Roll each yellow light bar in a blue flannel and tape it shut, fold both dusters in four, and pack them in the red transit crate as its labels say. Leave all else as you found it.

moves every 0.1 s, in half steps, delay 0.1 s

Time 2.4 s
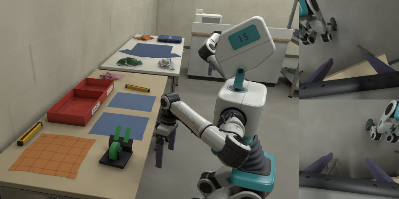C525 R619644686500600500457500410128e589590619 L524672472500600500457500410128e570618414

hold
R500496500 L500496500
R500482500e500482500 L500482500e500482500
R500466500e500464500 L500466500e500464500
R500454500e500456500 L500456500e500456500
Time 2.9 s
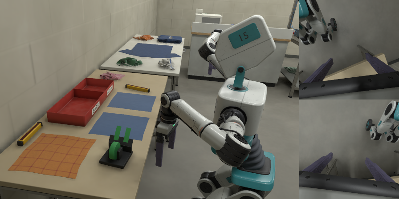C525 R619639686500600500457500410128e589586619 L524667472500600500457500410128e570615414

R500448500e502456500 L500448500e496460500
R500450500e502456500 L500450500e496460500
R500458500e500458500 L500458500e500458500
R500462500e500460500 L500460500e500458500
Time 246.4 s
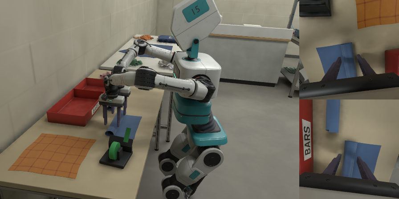C525 R462686592500600500599500483062e488598659 L456686558500600500401500517062e498595501

R500524500 L500524498500500500500e496504506
R500514500 L500514500e496506504
Le498506500
hold
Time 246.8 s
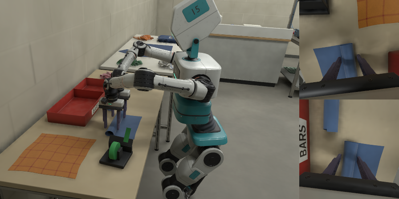C525 R461690592500600500599500483062e487600659 L456690558500600500401500517062e498596502

R500500500500500500497 L500500500500500500497
hold
hold
R500500500500500500497
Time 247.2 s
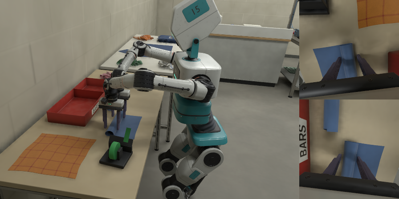C525 R461690592500600500599500483059e487600659 L456690558500600500401500517060e498596502

L500500500500500500497
R500500500500500500497
L500500500500500500497
R500500500500500500497
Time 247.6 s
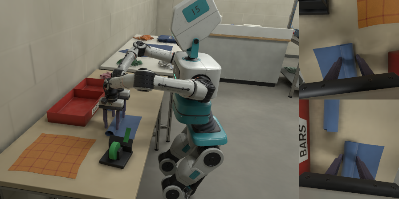C525 R461690592500600500599500483053e487600659 L456690558500600500401500517053e498596502

L500500500500500500497
R500500500500500500497
L500500500500500500497
R500500500500500500497
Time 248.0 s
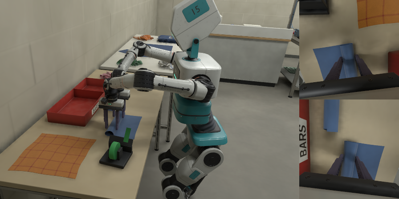C525 R461690592500600500599500483047e487600659 L456690558500600500401500517047e498596502

L500500500500500500497
R500500500500500500497
L500500500500500500497
R500500500500500500497
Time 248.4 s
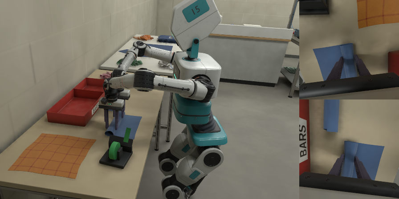C525 R461690592500600500599500483041e487600659 L456690558500600500401500517041e498596502

L500500500500500500497
R500500500500500500497
L500500500500500500497
R500500500500500500497
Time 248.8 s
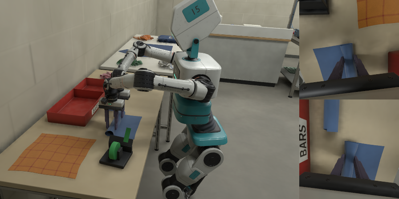C525 R461690592500600500599500483035e487600659 L456690558500600500401500517038e498596502

L500500500500500500497
R500500500500500500497
L500500500500500500497
R500500500500500500497
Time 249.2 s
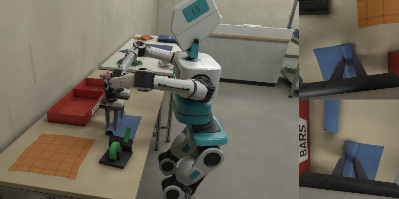C525 R461690592500600500599500484031e487600659 L456690558500600500401500517031e498596502

R500500500500500502500 L500500500500500502497
R498500500503500514500e504480496 L496500500501500514500
R494498500503500524500 L494498500503500524500
R494496500504500530500 L494496500506500528500
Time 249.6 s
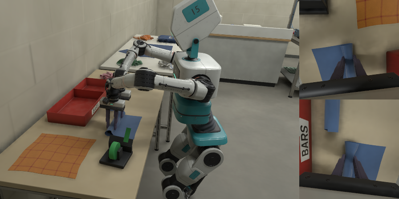C525 R461690592491600501598510484031e488596659 L455690558490600501402490517031e499593499

R492496500506500530500 L492496500506498530500
R492496500506500530500 L492496500506498530500
R492496502506500530500 L492496502504500530500
R492498502506500530500e506476474 L494498500504500530500e509506477
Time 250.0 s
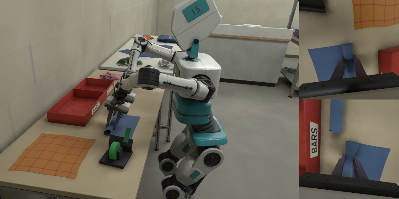C525 R459689593468594505593533485031e489591655 L453690558468595505407467515031e503590495

R492498502506500530500e504480470 L494496500506500530500
R492498500504500530500e504484468 L494498500506500530500
R492498502504500530500e502494466 L492500500504500528500
R494498502506500530500e500500462 L494498500504498528500
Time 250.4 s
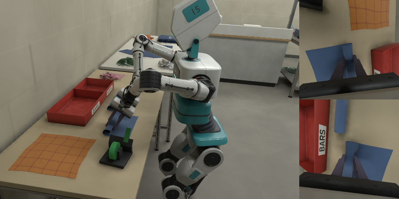C525 R458689593447584508583554487031e490588648 L452689558447585509417447514031e504593491

R494498500506500526504 L494498500504500528504
R496498500503500516500 L496498500503500518500
hold
hold
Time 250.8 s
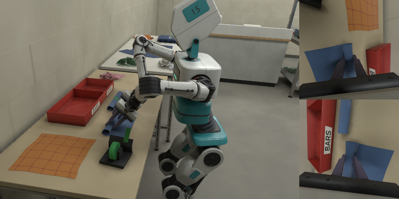C525 R457689593436577510576564488032e490588643 L451689558436577510424436512035e504597489

hold
hold
R502500500500500498504 L500500500500500498503
R508500500497500488500 L506500500497500488500
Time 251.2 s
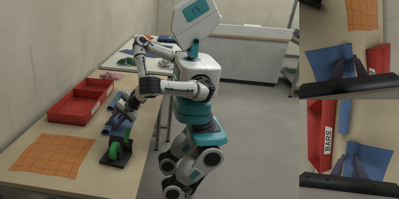C525 R457689593437577510576564488039e490588643 L451689558437577510424436512038e504597489

R514498497497500478503 L512498497497500478504
R514496499496500472500 L516494497496500472500e506478502
R516494497494500470504 L518494497494500470504e504490498
R518494497494500468500 L518494497494500468500e500492504
